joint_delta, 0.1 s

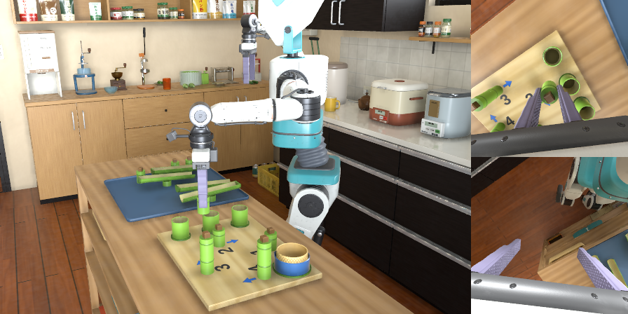R joints 146 63 -106 121 -51 106 -120, 299 -270 375, 0 0 -100, 0 100 0, 128. L joints 92 109 -94 90 -91 89 -4, 248 655 140, 0 0 -100, 26 -97 0, 34. Torso joints 386. Base. Camera -137 1858 656, 22 -93 -29, -97 -23 -1

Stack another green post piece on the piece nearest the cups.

R499500499500499500500500 L497546496492498493431492 B500500500
